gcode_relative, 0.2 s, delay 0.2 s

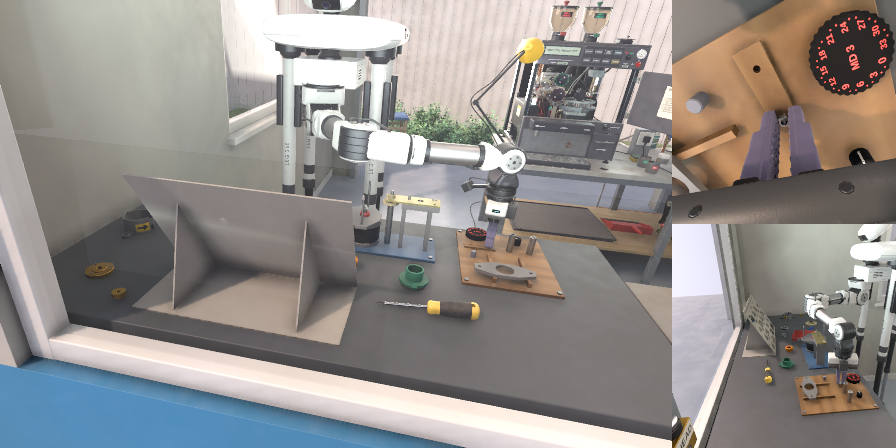R 507 527 31, 0 0 -100, -98 21 0, 10. Base. Camera 1536 324 517, -89 -18 -43, -22 97 4

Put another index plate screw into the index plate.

G91 G1 X0.0 Y0.1 Z21.7 A0.0 B0.0 C1.1 S0.4
